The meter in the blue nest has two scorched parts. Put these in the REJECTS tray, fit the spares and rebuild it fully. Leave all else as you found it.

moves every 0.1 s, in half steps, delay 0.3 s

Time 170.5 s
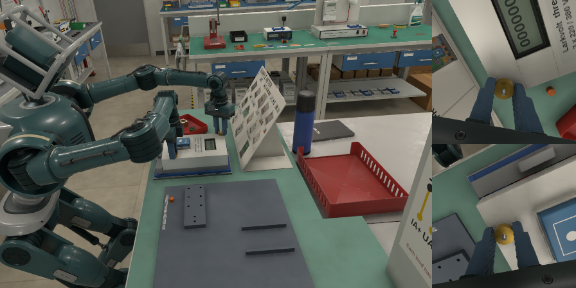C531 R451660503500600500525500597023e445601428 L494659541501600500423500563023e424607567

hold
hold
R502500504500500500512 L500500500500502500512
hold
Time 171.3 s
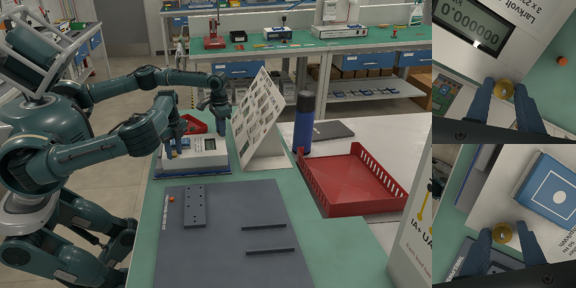C531 R452660503501600500570500571036e444598429 L494659541501600501464500593032e424607567

hold
hold
hold
R500500498
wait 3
R500488500 L500488500
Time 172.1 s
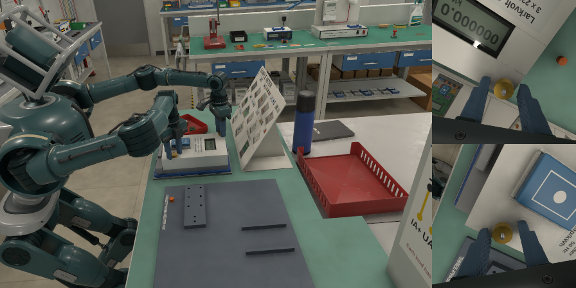C531 R452660503501600500570500571036e444598429 L494659541501600501464500593036e424607567

R500474498 L500476500
R500458494500498500500 L498460502500496500500
R499452488500492500494 L494454508500488500494
R500468470500482500500 L483470519500470500500
R498492452500472500500 L472496533500452500500
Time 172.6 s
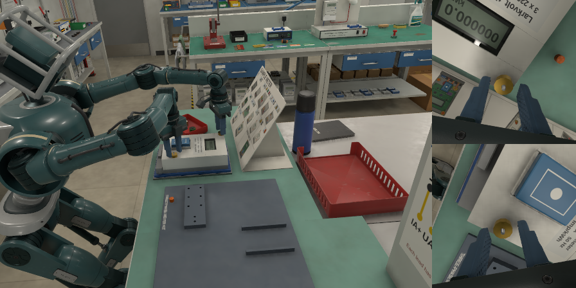C531 R452657502501600500570500572036e444597428 L494656542501600501464500593036e424606567

R499518434500462500500 L466524544498438502500e473498567
R498532426500456502500 L461538550498430502500
R498538420500454502500 L457546554500426502500
R498538422500454500500 L457548552500428500500
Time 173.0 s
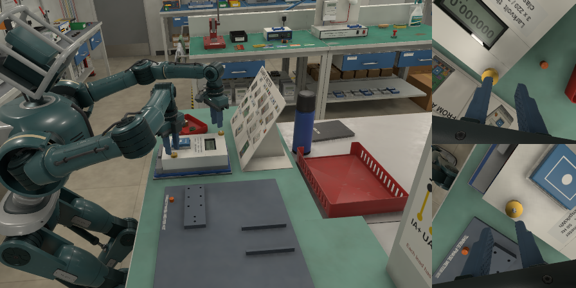C531 R452652495501600500558499581030e442595422 L490651546501600501442500581030e421603572

R498536422500456500500 L462546546500434500500
R498536422500456500500 L466544538498444500500e472510545
R498534426498458500500 L479538523500464502500
R497530436498464500500 L492528510500484500500
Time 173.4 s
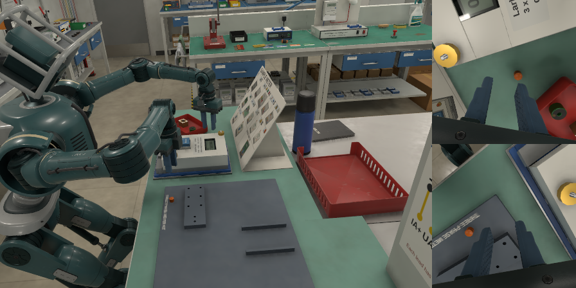C531 R451659479501600501529499596030e440601406 L481661557501600501409501542030e414605586

R498522454500472500500 L498518502
R500514470500482500500
hold
R500502496
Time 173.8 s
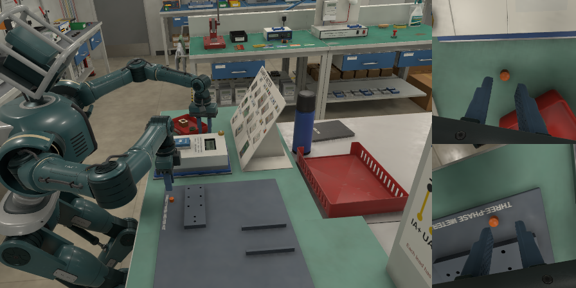C531 R451666464501600500501500600030e435607392 L477668561501600500402501521030e410607592

hold
hold
R502510498 L500510500
R504520498 L502520500
R504532498 L500534500
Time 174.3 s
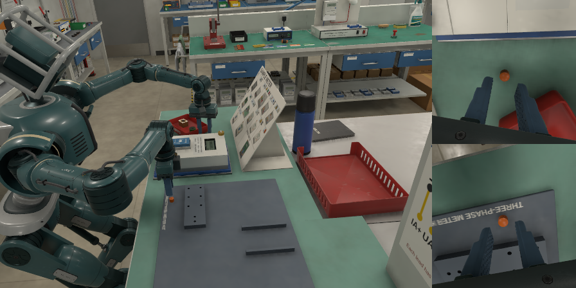C531 R451667462501600500495500600030e433608389 L477668561501600500402501521030e410608593

R502538498 L500538500
R500536500 L500536500
R500526500 L500526500
R500514500 L500514500
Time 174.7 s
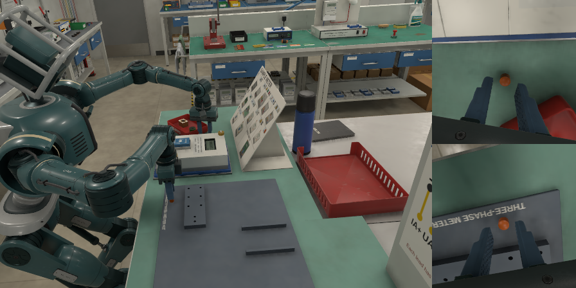C531 R452672461501600500495500600030e433610389 L477673561501600500402501521030e410609593

hold
hold
R500498500500500500470 L500500500500500502470
hold
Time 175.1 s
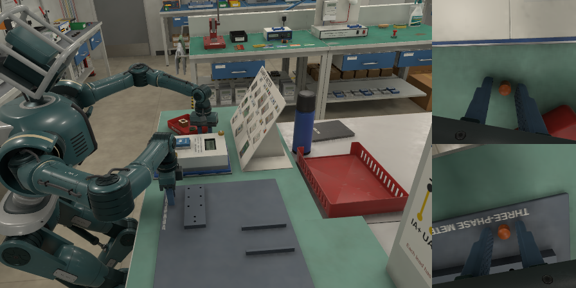C531 R452677461501600500495500600030e434613389 L477678561501600500402501521030e411612593

hold
hold
hold
hold
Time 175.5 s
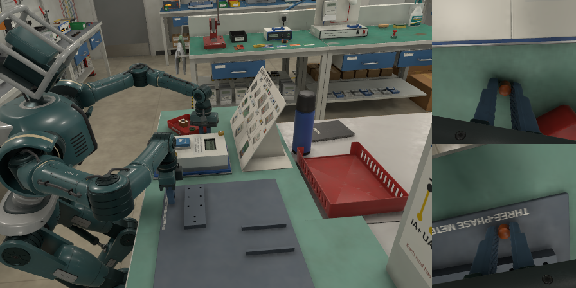C531 R452677461501600500495500600015e434613389 L477678561500600500402500521014e411613592

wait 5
L498500500
hold
hold
hold
R500488500 L500486500
R500472502500498500500 L502470498500498500500
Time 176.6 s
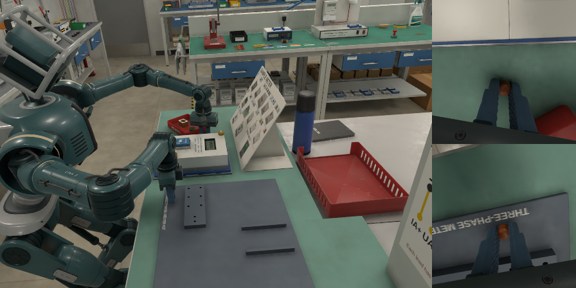C531 R452677461501600500495500600014e434613389 L477678561500600500402500521014e411612593

R501450514500490500500e503470512 L508446490500488500500e503470490
R500438530500480500500 L515430481500476500500e509462478
R501438550500466500500 L523428471500462500500
R499450564500456500500 L530440463500452500500
R500458570500452500500 L534448460500446500500
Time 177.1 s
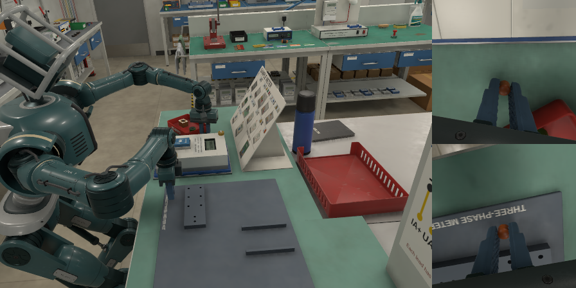C531 R452671462501600500493500600014e434610390 L478672560500600500402500518014e411610592

R500462570500450500500 L534450458500444500500
R500462570500450500500 L534448458500444500500
R500462570500450500500 L534450460500446500500e523478435
R500462570500450500500 L532454462500450500500e519478433
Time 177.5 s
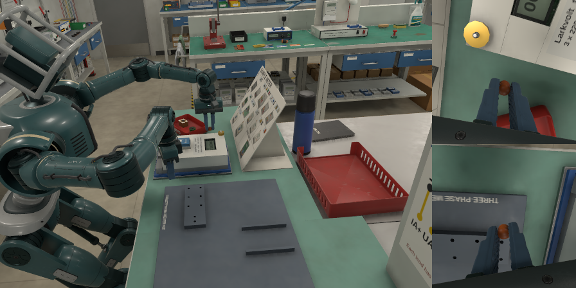C531 R452660474501600500465500594014e439604400 L483659553500600500401500485014e416604583

R500464570500452500500 L528458465500454498500
R501466566500454500500 L521468475500466498500
R501468560502460500500 L513482485500478500500
R500476544502470500500 L506492492
